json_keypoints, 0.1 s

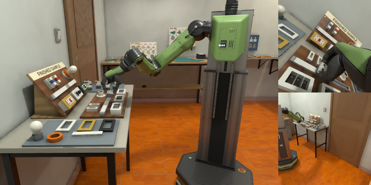R 486 -522 914, -2 -17 -98, 34 -93 16, 26, tips 15 27 124, 24 68 125, 7 68 125, -10 43 55. Base. Camera 1335 51 1200, -86 -41 -28, -43 90 -1
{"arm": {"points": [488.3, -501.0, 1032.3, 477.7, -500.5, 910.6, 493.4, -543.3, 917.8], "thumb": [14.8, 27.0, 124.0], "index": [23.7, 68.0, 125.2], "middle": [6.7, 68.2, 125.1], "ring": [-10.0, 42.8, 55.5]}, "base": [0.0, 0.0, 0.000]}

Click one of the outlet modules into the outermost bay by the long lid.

{"arm": {"points": [518.7, -469.6, 1028.4, 511.7, -465.0, 907.7, 524.1, -493.3, 909.9], "thumb": [17.7, 53.8, 114.1], "index": [22.0, 54.8, 121.2], "middle": [6.0, 55.0, 120.1], "ring": [-10.0, 42.5, 55.8]}, "base": [-0.3, 0.0, 0.000]}
